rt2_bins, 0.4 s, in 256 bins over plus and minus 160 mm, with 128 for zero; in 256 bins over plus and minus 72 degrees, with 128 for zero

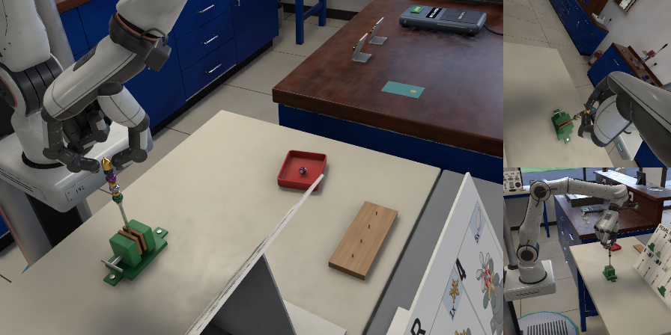R 496 -156 185, -1 0 -100, -76 -65 1, 7, tips 23 46 155, 25 84 156, 9 64 89, -14 59 80, -31 59 73. Camera 992 -451 579, -49 62 -61, 82 57 -8

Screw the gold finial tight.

0 128 128 128 128 128 136 244 129 128 128 129 129 128 128 126 139 128 127 137 128 126 135
